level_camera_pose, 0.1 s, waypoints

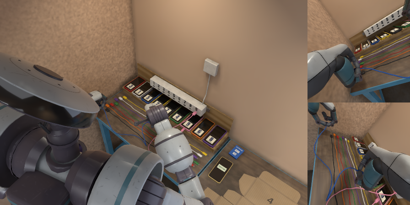R -21 1066 872, 6 99 11, -16 -10 98, 0, tips 25 45 133, 27 71 136, 9 55 81. L -316 1097 1008, 21 95 22, -54 30 -79, 0, tips 24 -46 133, 28 -66 135, 9 -54 89. Base. Camera 1177, -1 72 69, 100 1 0
R495767468506599511484490598000t500500500i500500500m500500500 L421774502521595522446530421000t500500500i500500500m500500500 B500500500

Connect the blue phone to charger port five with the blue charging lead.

R490767478502599510468491594000t502519489i504480487 Lt500498499i500503499 B500499500
